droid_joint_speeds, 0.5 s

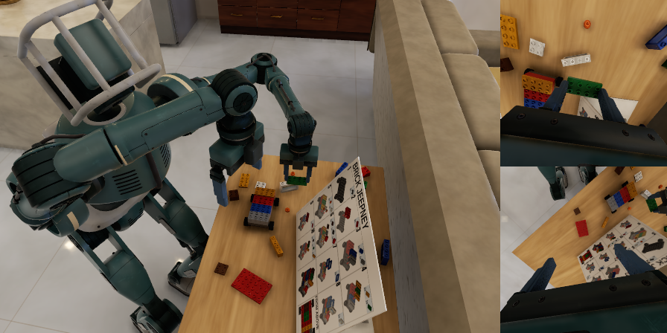R joints 136 6 -105 72 -44 97 -118, 416 15 402, 0 0 -100, 0 100 0, 110. L joints 87 76 -91 117 87 -86 -24, 387 343 104, 1 0 -100, 91 42 1, 57. Torso joints 281. Base. Camera 723 -373 929, -42 58 -70, 83 56 -3

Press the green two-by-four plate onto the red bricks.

[0.00, 0.00, 0.00, 0.00, 0.00, 0.00, 0.00, 0.00, -0.03, -0.24, -0.08, 0.53, -0.12, 0.03, 0.67, 0.58, 0.000, 0.000, 0.000, 0.000]
